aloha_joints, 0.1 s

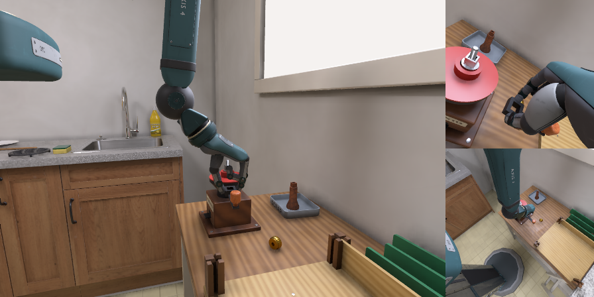R joints 7 62 124 -45 12, 492 -32 983, 4 12 -99, 96 -28 0, 10, tips 15 29 124, 17 64 125, 7 44 65. Torso joints 936. Base. Camera 271 -562 1189, 35 92 -19, 93 -36 -1
[0.123, 1.089, 2.171, -0.779, 0.201, 0.11, 0.015, 0.029, 0.124, 0.017, 0.064, 0.125, 0.007, 0.044, 0.065, 0.936, 0.000, 0.000, 0.000]

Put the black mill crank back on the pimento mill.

[0.059, 0.946, 2.224, -0.684, 0.200, 0.00, 0.018, 0.059, 0.112, 0.021, 0.035, 0.112, 0.007, 0.044, 0.063, 0.936, 0.000, 0.000, 0.000]
